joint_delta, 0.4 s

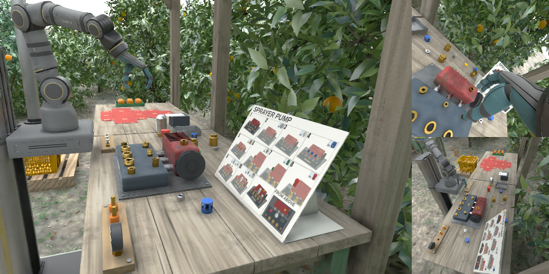R joints 3 -18 -41 116 13 48 -44, 343 -226 323, 0 0 -100, 99 -14 0, 56, tips 13 4 106, 20 71 106, 5 74 105. Torso joints 588. Base. Camera 227 -1216 412, 35 90 -27, 94 -35 3

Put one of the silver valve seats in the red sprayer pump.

R500618660548444299780485t500514498i499489499m500488499 B500500500
